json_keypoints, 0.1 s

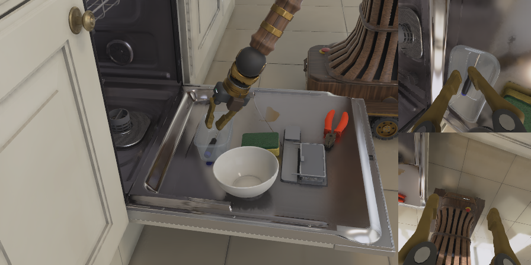R 430 10 327, 0 0 -100, 0 -100 0, 100. L 523 538 43, 45 0 -89, -80 -44 -40, 15. Camera 337 1472 687, 20 -79 -58, -98 -20 -5
{"right": {"points": [430.7, 9.6, 447.3, 430.3, 69.6, 327.3, 430.4, -50.4, 327.3]}, "left": {"points": [468.9, 537.8, 150.3, 508.6, 529.8, 36.0, 536.7, 545.2, 50.1]}}

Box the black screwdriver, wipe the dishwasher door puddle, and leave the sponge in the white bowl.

{"right": {"points": [430.3, 9.5, 447.5, 430.2, 69.5, 327.5, 430.2, -50.5, 327.5]}, "left": {"points": [458.1, 538.2, 190.6, 498.2, 530.4, 76.4, 526.3, 545.8, 90.6]}}
